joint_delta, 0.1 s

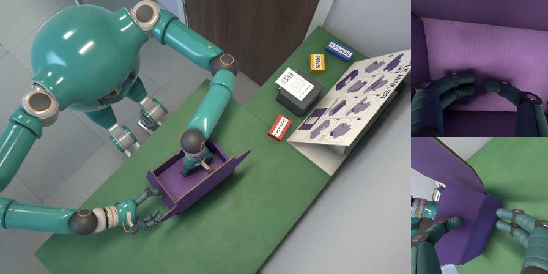R joints 106 94 -72 108 -42 34 -82, 586 -171 85, 38 77 -51, 33 -63 -70, 55, tips 0 -37 133, 12 35 134, -12 36 135. L joints 115 39 -60 85 -97 99 -25, 564 8 3, 7 -5 -100, -8 -100 5, 15, tips 0 17 129, 12 -15 130, -12 -15 130. Torso joints 300. Base. Camera 817 -140 1159, -26 20 -95, 70 71 -4

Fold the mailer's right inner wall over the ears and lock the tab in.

R508462494505465467529509t500494504i500503504m500503504 L491500497504494489502502t500500500i500500500m500495505
